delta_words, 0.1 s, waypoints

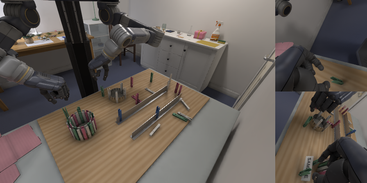R -294 344 374, 0 100 0, 87 0 49, 14, tips 15 27 124, 15 67 125, 6 43 74, -10 40 66, -22 39 59. L -174 343 539, 0 100 0, 100 0 4, 14, tips 15 -26 124, 15 -68 125, 7 -43 74, -10 -41 66, -22 -39 59. Base. Camera 473, 3 61 79, 100 -4 0

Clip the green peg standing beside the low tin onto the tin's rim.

R left 1 cw 1 open 1t500500500i499500499m500500499r500500500l501500499 L right 1 cw 4 open 1t500500500i500501500m500500500r500500500l500500500 B500500500
